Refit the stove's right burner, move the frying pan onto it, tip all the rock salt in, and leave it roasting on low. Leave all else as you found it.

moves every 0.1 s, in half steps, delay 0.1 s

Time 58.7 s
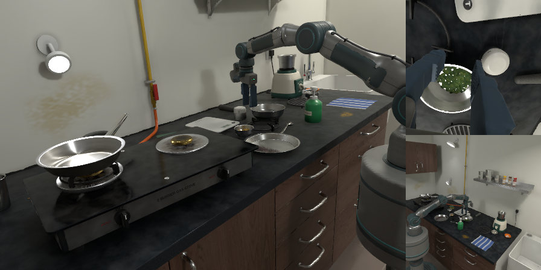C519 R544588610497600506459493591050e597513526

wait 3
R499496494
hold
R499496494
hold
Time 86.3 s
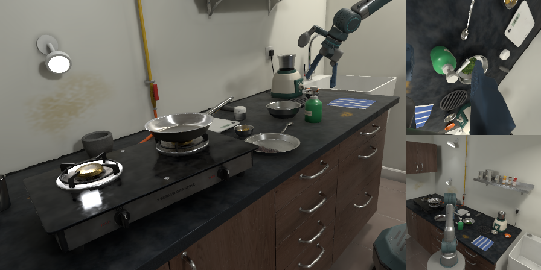C519 R607556574454585527427447543090e723462557

R520498540495506503500
R532500568493510507500
R540502585493514509500
R546506598490514511500
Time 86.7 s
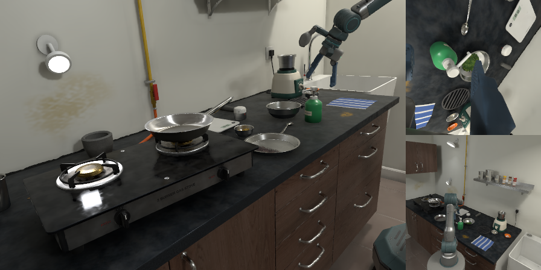C519 R611557584453584526431446548090e727461560

R547508604488516510500
R548508607488516510500
R547512604491516509500
R547514604490516511500
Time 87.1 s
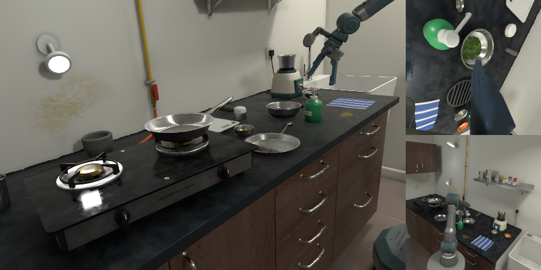C519 R619559605450583525440446559090e732460565

R547516604488516510500
R547516606488516510500
R547520604491516509500
R547522604491516509500
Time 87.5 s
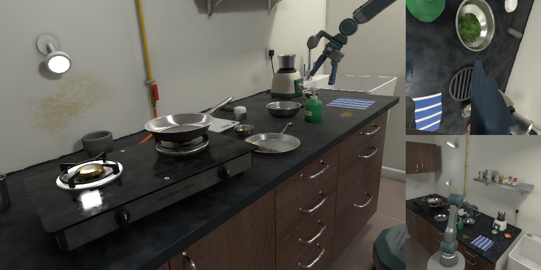C519 R627562623447581523450447568090e733460570

R547522602489516508500
R547522604488516510500
R545526602488516510500
R545526602488516510500
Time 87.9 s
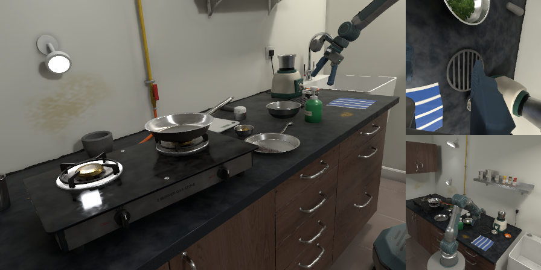C519 R637568647444580522462451579090e731463582

R545524602489516508500
R545524602489516508500
R545524602489516508500
R545526600488514510500
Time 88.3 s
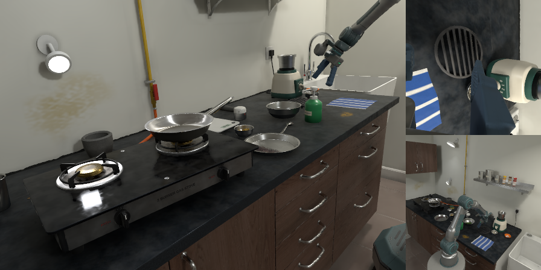C519 R645572665442578522472456585090e730466591

R545524600488514510500
R545524602488516510500
R543522602487516508500
R543522602487514508500
